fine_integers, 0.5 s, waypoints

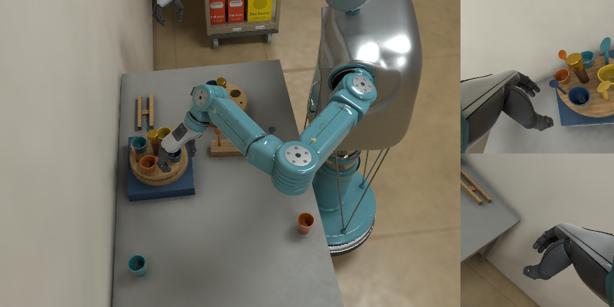R 673 -255 137, -1 0 -100, 95 32 -1, 44, tips 15 17 125, 21 76 126, 5 76 125. L 517 377 171, -1 1 -100, -78 -62 0, 63, tips 15 -8 124, 21 -86 126, 4 -86 125. Base. Camera 273 1056 1170, 9 -58 -81, -99 -12 -2
67296,-25517,13739,-18349,-25456,65,4425,1506,1680,12475,2133,7591,12562,458,7621,12530,51749,37699,17091,-28240,13603,151,6315,1463,-782,12441,2121,-8627,12561,357,-8566,12504,0,0,0

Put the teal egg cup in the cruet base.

67317,-25540,13747,-18353,-25453,69,4464,1520,1691,12478,2129,7598,12559,465,7606,12593,56708,55609,11862,-29392,10971,-40,6350,1474,-757,12439,2117,-8648,12561,360,-8585,12507,-5,6,0
